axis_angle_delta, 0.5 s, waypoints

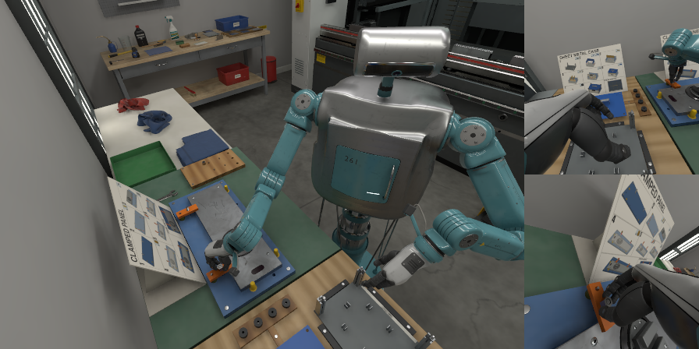R 562 -309 51, 0 0 -100, 13 -99 0, 15, tips 16 33 124, 25 62 126, 6 64 125. L 441 114 173, -10 -49 -87, -98 19 1, 37, tips 15 -11 124, 15 -82 126, 6 -44 74. Base. Camera 868 83 828, -64 -42 -65, -50 86 -7

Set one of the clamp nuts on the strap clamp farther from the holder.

right position: -0.1 0.0 -0.1; rotation: 0.00 0.01 1.00 68.7; gripper: 2.4; thumb: -0.1 -0.5 0.0; index: -0.1 0.6 -0.1; middle: 0.0 0.3 0.0
left position: 0.0 0.0 0.0; rotation: 0.96 0.11 0.24 0.1; gripper: 3.7; thumb: 0.0 0.0 0.0; index: 0.1 0.1 0.0; middle: 0.0 0.0 0.0
base: 0.0 0.0 0.0
